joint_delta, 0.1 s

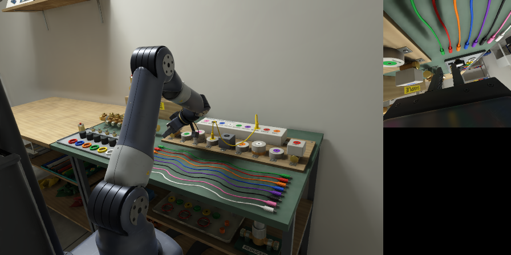R joints -7 41 79 55 69 67, 534 234 942, -6 77 -64, -100 -8 0, 24. Torso joints 431. Base. Camera -235 -432 1362, 77 53 -37, 54 -84 -8

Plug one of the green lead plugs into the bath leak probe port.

R505517541566453451500 B500500500
